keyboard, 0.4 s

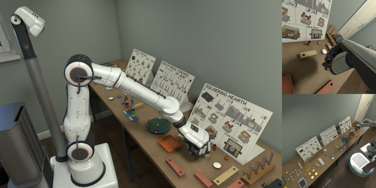R 227 738 719, 1 100 0, 93 -1 -37, 10, tips 20 49 177, 34 83 178, 8 78 178, -14 57 85, -30 57 77. Base. Camera 827, -3 48 88, 100 7 0

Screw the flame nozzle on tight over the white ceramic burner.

> a33 r28 w44 q16 x10 thumb 0 1 -1 index 0 -1 0 middle 0 -1 0 ring 0 1 -3 little -1 1 -3
